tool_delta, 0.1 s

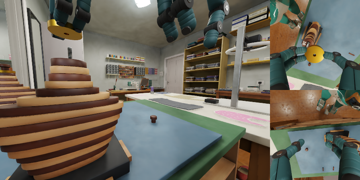R 90 -72 138, -1 100 0, -89 -1 -45, 58, tips 0 -38 145, 12 37 146, -12 37 147. L -124 -85 168, -1 100 0, -77 0 63, 39, tips 0 28 129, 12 -27 130, -12 -28 130. Base. Head 0 5. Camera 1033, 0 9 100, 100 0 0

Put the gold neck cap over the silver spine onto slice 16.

R500500500500500500501t500501500i500500500m500501500 L503477516501499493485t500492497i500507498m500507498 B500500500 E500501
